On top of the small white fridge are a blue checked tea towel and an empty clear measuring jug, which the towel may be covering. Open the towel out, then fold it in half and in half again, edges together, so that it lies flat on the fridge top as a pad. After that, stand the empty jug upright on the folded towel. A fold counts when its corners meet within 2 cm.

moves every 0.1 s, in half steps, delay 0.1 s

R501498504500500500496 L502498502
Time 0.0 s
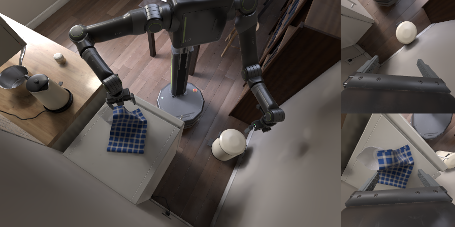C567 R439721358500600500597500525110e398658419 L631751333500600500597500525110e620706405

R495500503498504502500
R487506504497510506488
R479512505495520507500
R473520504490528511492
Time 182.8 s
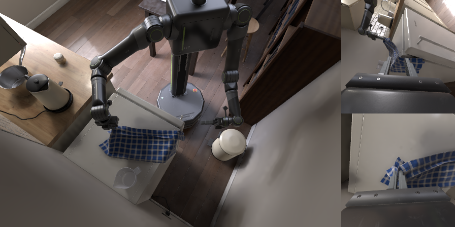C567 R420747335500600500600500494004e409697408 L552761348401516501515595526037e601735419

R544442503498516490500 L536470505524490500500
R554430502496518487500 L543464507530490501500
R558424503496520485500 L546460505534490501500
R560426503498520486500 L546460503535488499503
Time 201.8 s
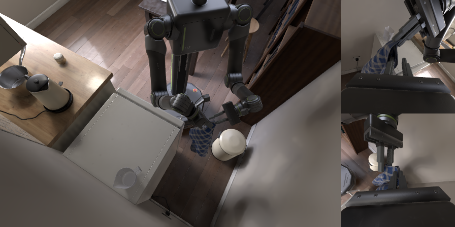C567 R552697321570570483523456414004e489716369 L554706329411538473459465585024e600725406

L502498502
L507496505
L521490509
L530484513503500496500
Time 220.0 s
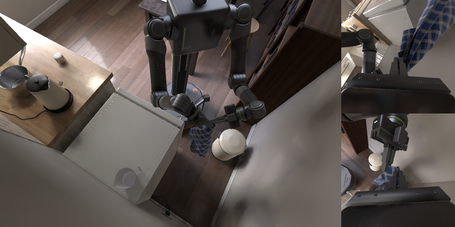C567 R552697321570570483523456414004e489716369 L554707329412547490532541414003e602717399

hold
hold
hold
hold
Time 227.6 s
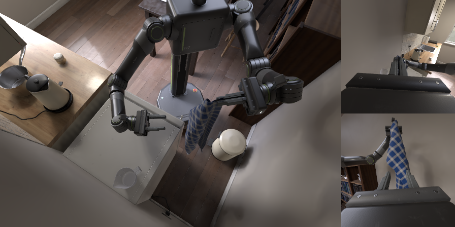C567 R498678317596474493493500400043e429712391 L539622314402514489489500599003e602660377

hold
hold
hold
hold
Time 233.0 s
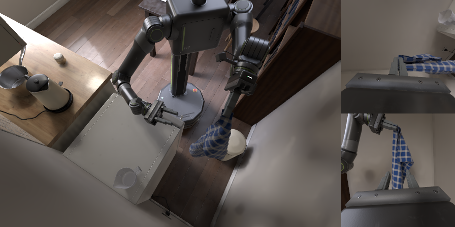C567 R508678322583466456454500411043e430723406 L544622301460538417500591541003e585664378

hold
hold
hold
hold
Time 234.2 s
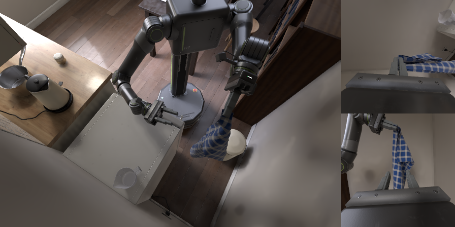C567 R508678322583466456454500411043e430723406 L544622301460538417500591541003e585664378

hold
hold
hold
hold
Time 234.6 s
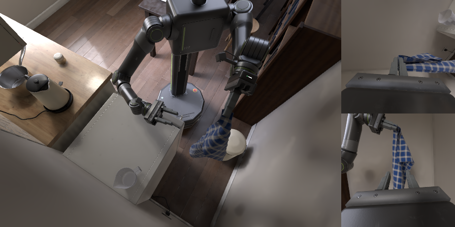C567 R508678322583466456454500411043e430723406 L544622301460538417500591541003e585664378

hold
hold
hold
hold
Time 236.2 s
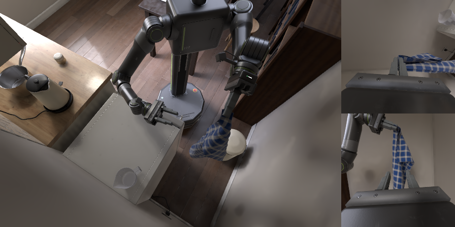C567 R508678322583466456454500411043e430723406 L544622301460538417500591541003e585664378

hold
hold
hold
hold
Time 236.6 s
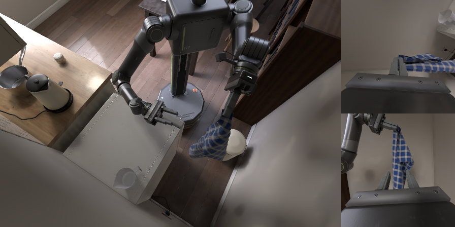C567 R508678322583466456454500411043e430723406 L544622301460538417500591541003e585664378

hold
hold
hold
hold
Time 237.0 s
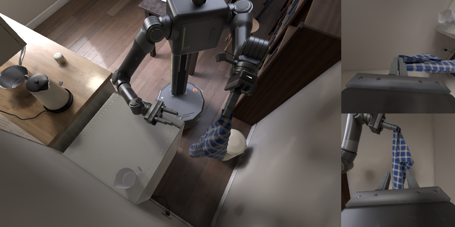C567 R508678322583466456454500411043e430723406 L544622301460538417500591541003e585664378

hold
hold
hold
R509496497488508500500
R518496491475516502500
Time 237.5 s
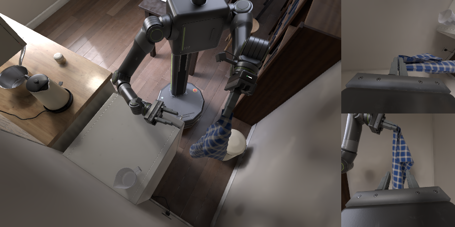C567 R508678322583466456454500411043e430723406 L544622301460538417500591541003e585664378

R520498487473520504500
R520498487471520506500
R520496487471520506500
R520496487471520506500
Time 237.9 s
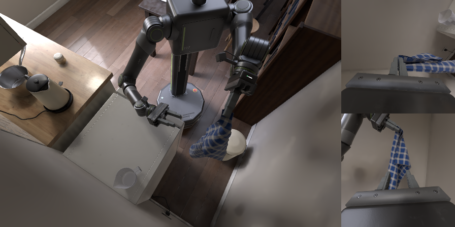C567 R512678318578459453442481420043e439729405 L544622301460538417500591541003e585664378

R520496489471520506500
R518496489471520504500
R518498489471520504500
R520498489471520506500
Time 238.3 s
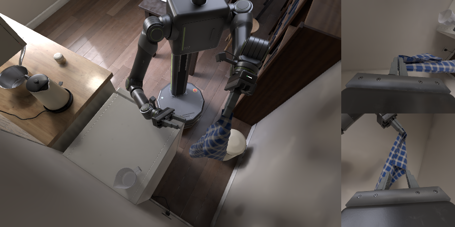C567 R517678314571449451431461439043e452735403 L544622301460538417500591541003e585664378

R520496489469520505500
R520496491469520503500
R520496491471522504500
R522496491471522506500
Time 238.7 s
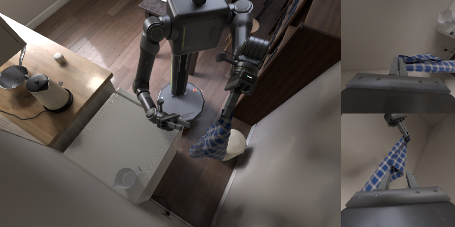C567 R520678312566441453425449458043e459737401 L544622301460538417500591541003e585664378

R520496489471520506500
R520496489471520506500
R520496491471520506500
R520498491471520506500
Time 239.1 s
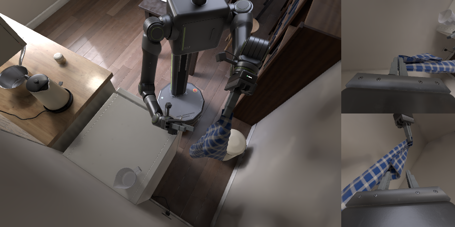C567 R525677308560433457422439486043e470738397 L544622301460538417500591541003e585664378

R520498491469520505500
R522498491469520505497
R522496491471520506500
R522496491471520504500
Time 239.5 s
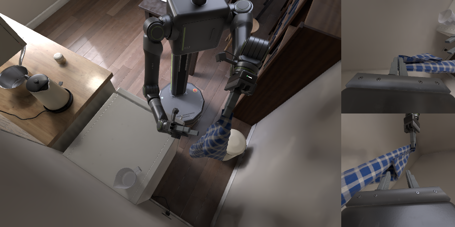C567 R529677305557426465424436513043e476736392 L544622301460538417500591541003e585664378

R524490491473518504500
R526482492477516505500
R526474492488510502500
R523470493
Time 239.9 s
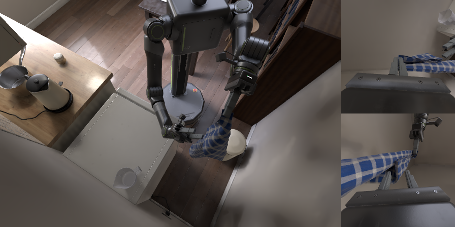C567 R533675303555421472429438533040e481733387 L544622301460538417500591541003e585664378

R521466493500500502500
R521464493
R521466493
R521468493
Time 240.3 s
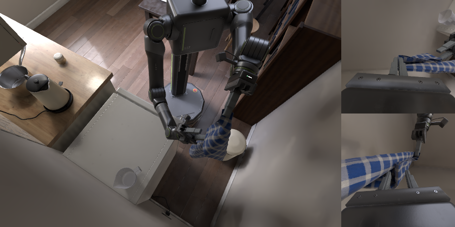C567 R539668300555421472430438535040e485729382 L544622301460538417500591541003e585664378

R519470495
R517472497
R510484500
hold
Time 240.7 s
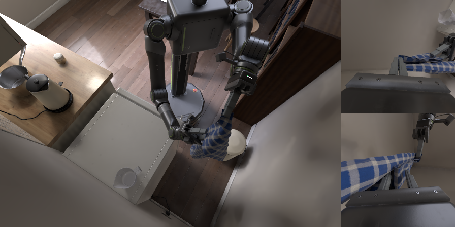C567 R542662299555421472430438535040e488727380 L544622301460538417500591541003e585664378

R501498504
hold
hold
hold
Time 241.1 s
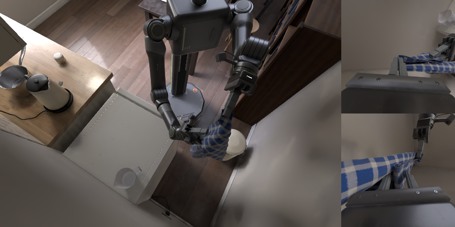C567 R542662298555421472430438535040e488727380 L544622301460538417500591541003e585664378

hold
hold
hold
hold
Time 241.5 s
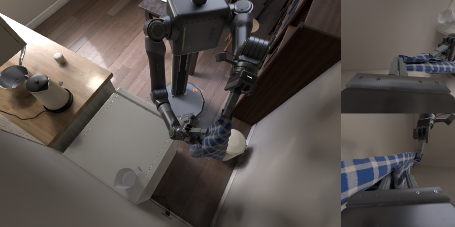C567 R542662298555421472430438535040e488727380 L544622301460538417500591541003e585664378

hold
hold
hold
hold
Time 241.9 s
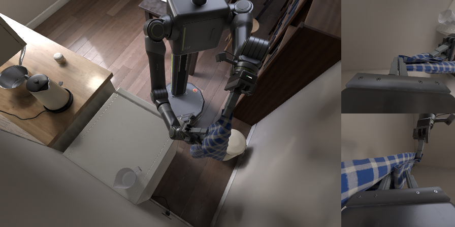C567 R542662298555421472430438535040e488727380 L544622301460538417500591541003e585664378

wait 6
R501496504500500500460
hold
hold
hold
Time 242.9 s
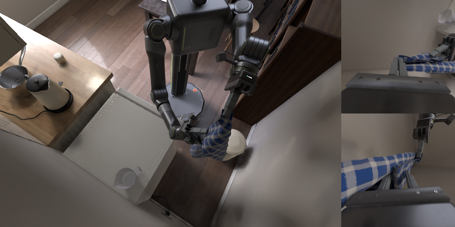C567 R542662298555421472430438535040e488727380 L544622301460538417500591541003e585664378

hold
hold
hold
hold
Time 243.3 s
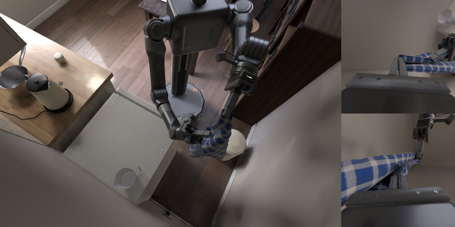C567 R542662298555421472430438535003e488727380 L544622301460538417500591541003e585664378

hold
hold
hold
hold
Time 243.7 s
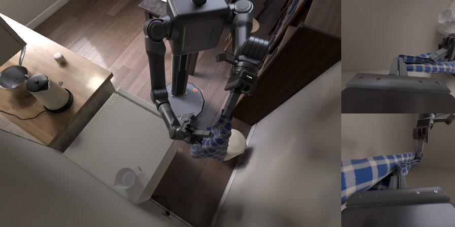C567 R542662298555421472430438535003e488727380 L544622301460538417500591541003e585664378

hold
hold
hold
hold
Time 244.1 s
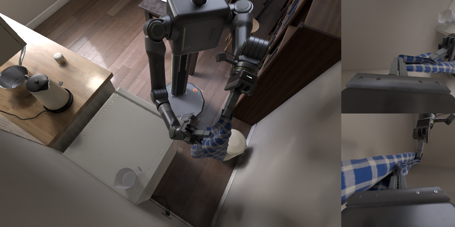C567 R542662298555421472430438535003e488727380 L544622301460538417500591541003e585664378

hold
hold
hold
hold
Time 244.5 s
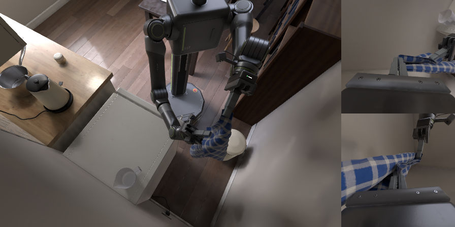C567 R542662298555421472430438535003e488727380 L544622301460538417500591541003e585664378

hold
hold
hold
hold
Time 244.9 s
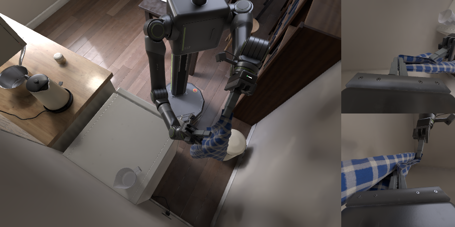C567 R542662298555421472430438535003e488727380 L544622301460538417500591541003e585664378

hold
hold
hold
hold
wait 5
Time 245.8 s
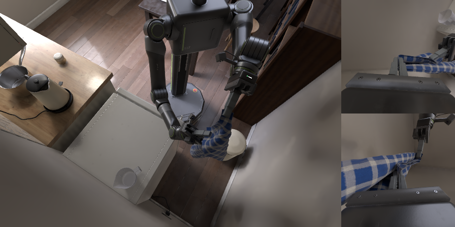C567 R542662298555421472430438535003e488727380 L544622301460538417500591541003e585664378

hold
hold
hold
hold
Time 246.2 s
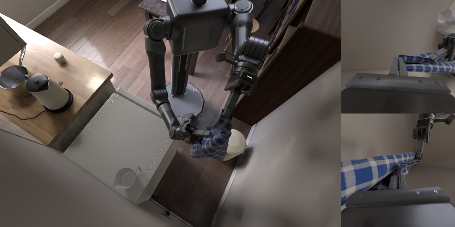C567 R542662298555421472430438535003e488727380 L544622301460538417500591541003e585664378

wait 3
R501496506 L501498504500500502500
R499494508502498500500 L499498504
R493490509504494501500 L499494504499502504500
R486488510506492501500 L499488504499504508500
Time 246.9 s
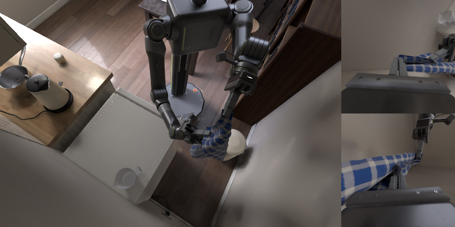C567 R542661299555422472429438534003e487727380 L544622301460538417500591541003e585664378

R482484511510490504500 L501484504500504512500
R478480511512488504500 L503480505500504514500
R474476512514486502500 L503478505500504514500
R472472514514484502500 L501476504502504516500
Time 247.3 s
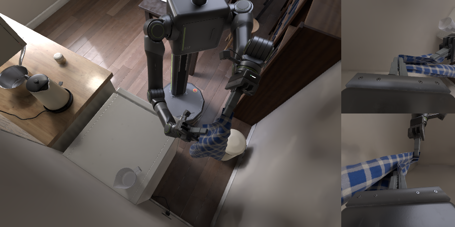C567 R538658300559425471428434524003e482728380 L543619301454534418493591542003e587663378

R469466515516482502500 L501474504503506519500
R465464517520480503500 L503472505503506521500
R463460517522480503500 L503470505505506523500
R461454516524480504500 L501470506504508525500
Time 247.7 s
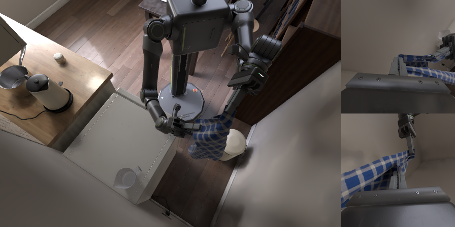C567 R529650303566431470428431503003e467724379 L543613301446529421481587545003e592659377

R459448518524478504500 L497470506504508525500
R453446519526478504500 L493468503506508525500
R447442518528478504500 L487466504508510528500
R442438519528478504500 L481466505510510528500
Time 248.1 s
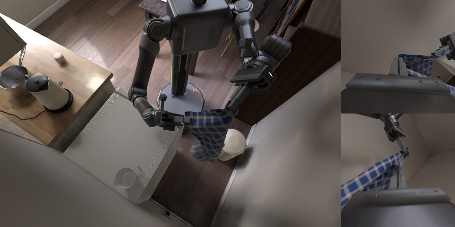C567 R519639306573440468432430478003e449714376 L542607300436521426468580551003e594656377

R441436517530478505500 L477468505510510528500
R439432517532478505500 L473468504510510528500
R437432517532480505500 L469468503512510528500
R435430516532480505500 L467468503514510526500
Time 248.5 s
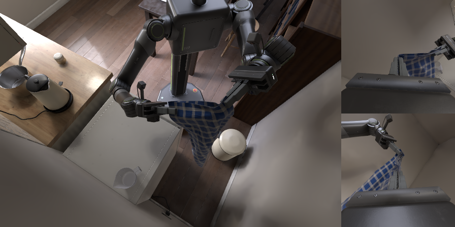C567 R507627309580449468440434454003e434700376 L537601300427513433458569559003e594652377

R435432514532482503500 L463470504514510526500
R435432514532484503500 L461472504514510526500
R437434513534484505500 L461474502514510526500
R440436511532484505500 L461476502514510524500
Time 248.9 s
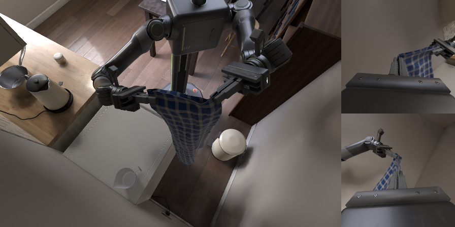C567 R490610311587461468451449429003e418675381 L526594300419504441451550571003e589645378

R442442509532486505500 L461478502514508524500
R444446510532488505500 L459480502515508523500
R446452508530490505500 L459484504515506523500
R448458508528490504500 L461486504515506521500
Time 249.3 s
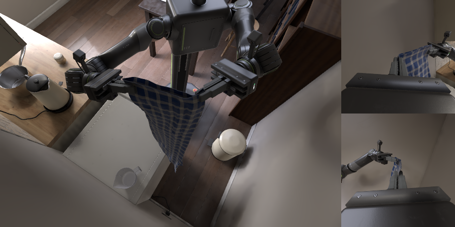C567 R479599312591472470461464416003e417666381 L517590300415497447449534579003e584641379

R450464507526490504500 L463490502513504518500
R455472505526492504500 L467494503513502518500
R459482504524494504500 L469498501512502516500
R463488504522494503500 L471500502512500514500
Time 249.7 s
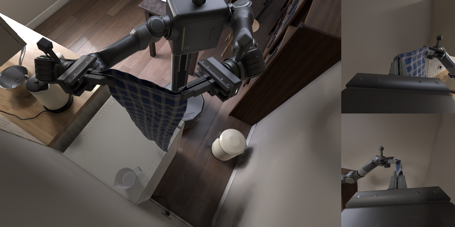C567 R467591313594482471468481407003e420656377 L507587300414489450449517584003e578637381

R467494505518494503500 L477500505510500514500
R471498506516496502500 L481502505508500511500
R477500505514498502500 L485502504507498509500
R481498503510498502500 L491500503505498507500
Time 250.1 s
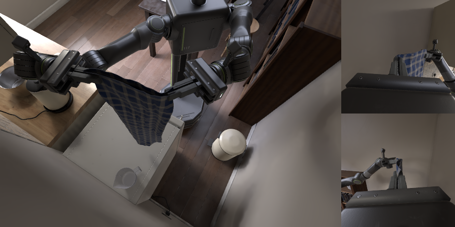C567 R459590313596489473472496404003e423649375 L499587299414484451450504586003e572634383

R487498504506498501500 L497500506503498505500
R493500503 L503500507502498502500
R497500504500500500500 L507502505
R501500504500500500500
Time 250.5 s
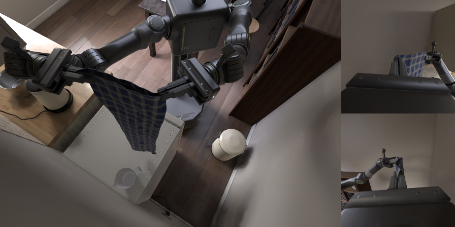C567 R456590313596491473473500404003e423648374 L496587299415483451450500587003e571633384

L511502506500498500500
hold
hold
hold
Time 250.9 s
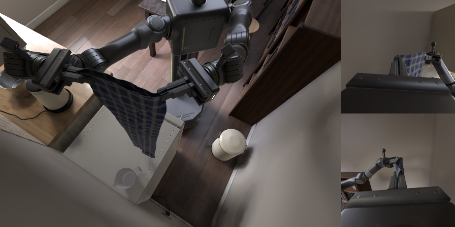C567 R456590313596491473473500404003e424647374 L496587299415483451450500587003e570632385

hold
hold
hold
hold
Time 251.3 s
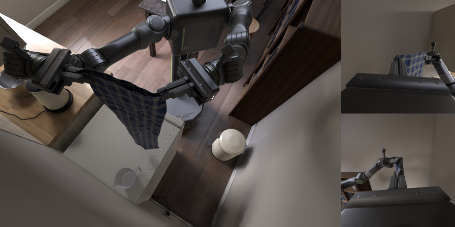C567 R456590313596491473473500404003e423647374 L496587299415483451450500587003e570632385

hold
hold
hold
hold
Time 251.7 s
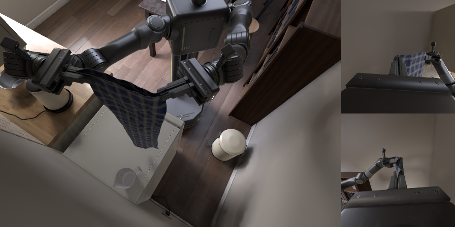C567 R456590313596491473473500404003e423647374 L496587299415483451450500587003e570632385

hold
hold
hold
hold
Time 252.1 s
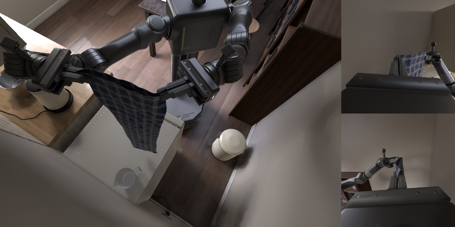C567 R456590313596491473473500404003e423647374 L496587299415483451450500587003e570632385

hold
hold
hold
hold
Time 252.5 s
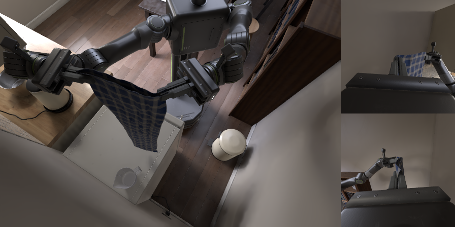C567 R456590313596491473473500404003e423647374 L496587299415483451450500587003e570632385

hold
hold
hold
hold
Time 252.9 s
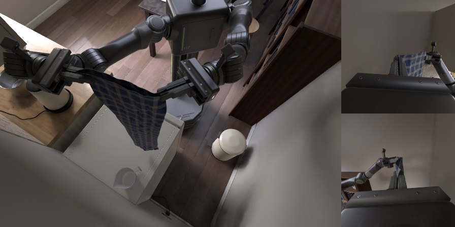C567 R456590313596491473473500404003e423647374 L496587299415483451450500587003e570632385

hold
hold
hold
hold
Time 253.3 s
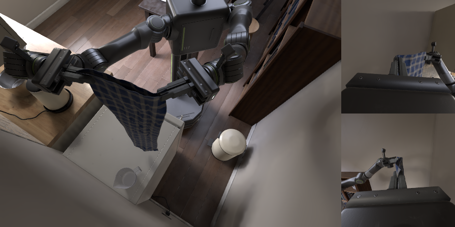C567 R456590313596491473473500404003e423647374 L496587299415483451450500587003e570632385

hold
hold
R512498500
R520498499
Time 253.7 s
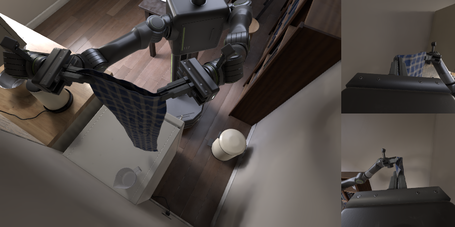C567 R456590313596491473473500404003e424647374 L496587299415483451450500587003e570632385

R518500501
R510500502
hold
hold
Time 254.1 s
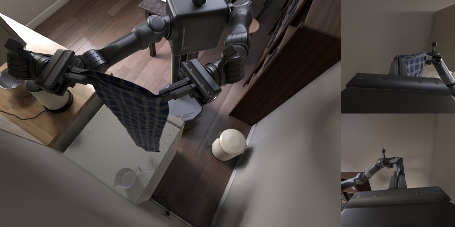C567 R458590312596491473473500404003e424648374 L497587298415483450449500586003e571632384

hold
hold
R505500505
R507500505
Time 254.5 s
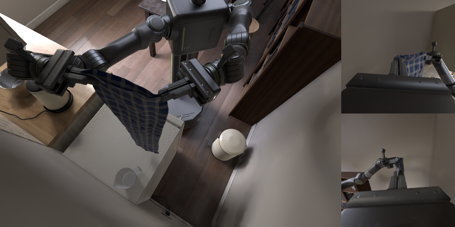C567 R458590312596491473473500404003e424648374 L497587298415483450449500586003e571632384

hold
hold
hold
hold
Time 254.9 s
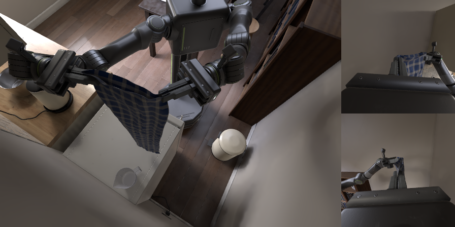C567 R459590312596491473473500404003e424648374 L497587298415483450449500586003e571632384

hold
hold
hold
R503504505 L504506511
